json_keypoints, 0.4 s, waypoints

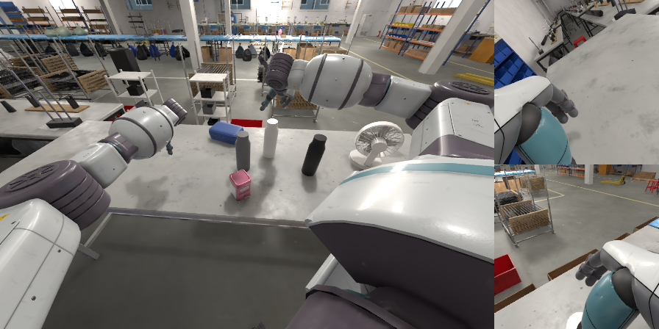R 597 -650 1227, 52 -5 -85, -14 -99 -3, 104, tips 21 -4 153, 30 120 155, 6 120 155. L 865 -133 1054, 8 12 -99, -64 -75 -14, 96, tips 22 0 153, 30 -116 155, 6 -116 154. Head -40 43. Camera 92 -54 1553, 56 -47 -68, -65 -76 0
{"right": {"points": [534.2, -644.1, 1329.1, 605.5, -588.2, 1229.0, 588.1, -711.0, 1224.9], "thumb": [20.7, -4.0, 153.0], "index": [30.3, 120.5, 154.8], "middle": [6.3, 120.5, 155.0]}, "left": {"points": [855.6, -147.7, 1172.3, 828.0, -176.9, 1045.2, 902.6, -89.6, 1061.9], "thumb": [21.5, 0.4, 153.2], "index": [30.0, -116.2, 155.0], "middle": [6.1, -115.9, 154.1]}, "head": [-0.705, 0.749]}

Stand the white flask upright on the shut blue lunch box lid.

{"right": {"points": [502.9, -641.1, 1307.3, 573.0, -588.5, 1204.7, 555.6, -710.7, 1204.4], "thumb": [20.9, -4.1, 153.0], "middle": [6.4, 120.3, 154.9]}, "left": {"thumb": [21.6, 0.2, 153.2], "index": [29.9, -115.8, 154.9], "middle": [6.1, -116.1, 154.1]}}
